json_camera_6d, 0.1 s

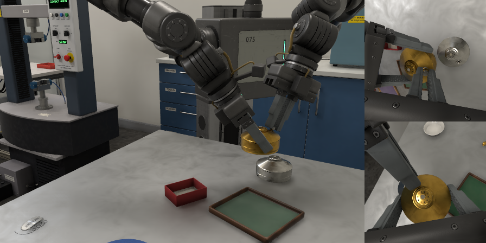R 173 38 750, 62 75 23, 0 30 -95, 84. L 204 5 755, -38 92 11, 89 32 33, 11. Base. Camera 374, -1 -95 -30
{"right": {"position": [0.173, 0.038, 0.750], "rotation": [0.784, -0.592, -0.185, 0.001, 0.298, -0.955], "gripper": 0.084}, "left": {"position": [0.204, 0.005, 0.755], "rotation": [-0.272, -0.224, 0.936, 0.885, 0.323, 0.335], "gripper": 0.011}, "base": [0.000, 0.000, 0.000]}

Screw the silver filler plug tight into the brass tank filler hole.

{"right": {"position": [0.173, 0.038, 0.749], "rotation": [0.783, -0.593, -0.190, -0.005, 0.300, -0.954], "gripper": 0.074}, "left": {"position": [0.204, 0.005, 0.756], "rotation": [0.219, -0.024, 0.975, 0.898, 0.396, -0.192], "gripper": 0.000}, "base": [0.000, 0.000, 0.000]}
